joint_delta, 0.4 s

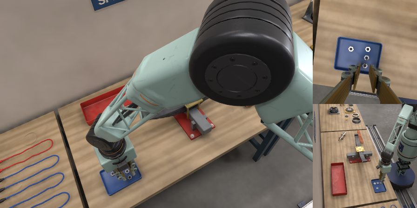R joints -44 45 99 0 36 43, 614 556 67, 0 0 -100, 1 -100 0, 28. Torso joints 158. Base. Camera 224 538 960, 57 -23 -79, -48 -87 -9

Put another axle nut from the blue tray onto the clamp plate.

R500524503499474505500 B500500500
